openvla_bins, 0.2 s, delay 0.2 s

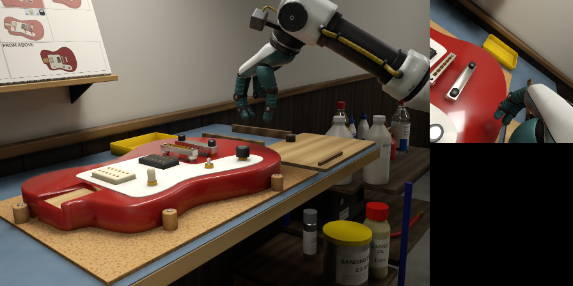R 82 -56 783, 4 97 24, -66 -15 73, 34, tips 15 22 124, 23 72 125, 6 71 125, -10 40 66, -21 39 60. Base. Camera 258, -4 -97 -24

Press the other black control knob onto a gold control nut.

143 120 159 128 141 131 90 128 128 128 128 128 128 128 128 128 128 128 128 128 128 128 128 128 128
